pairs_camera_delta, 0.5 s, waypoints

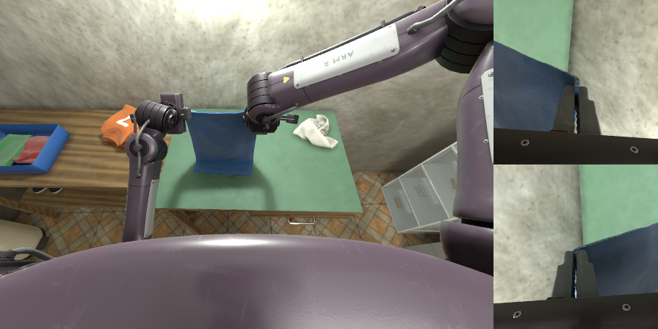R 39 -179 627, 1 -34 94, 0 94 34, 2. L -211 -181 628, 1 -35 94, 0 -94 -35, 3. Base. Head 0 60. Camera 778, 0 -50 -87

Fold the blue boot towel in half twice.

R: position x=+0 y=-11 z=+45 rotation rx=+0.0 ry=+0.0 rz=-0.1 grip=-2 | L: position x=+0 y=-10 z=+45 rotation rx=-0.5 ry=-0.4 rz=+0.2 grip=-3 | base forward=+0 left=+0 turn_left=+0.0 | head pan=+0.1 tilt=+0.0
